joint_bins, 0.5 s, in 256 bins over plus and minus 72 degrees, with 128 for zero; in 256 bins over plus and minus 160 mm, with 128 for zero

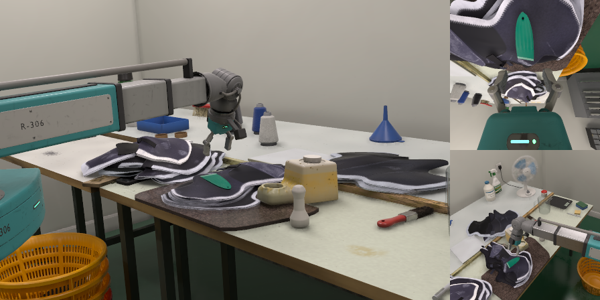R joints -54 123 102 20 -82 -78, 432 627 142, -19 30 -93, -77 -63 -5, 57. Torso joints 574. Camera 583 -890 483, -8 97 -22, 100 7 -6

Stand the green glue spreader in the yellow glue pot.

128 128 128 129 128 128 207 88
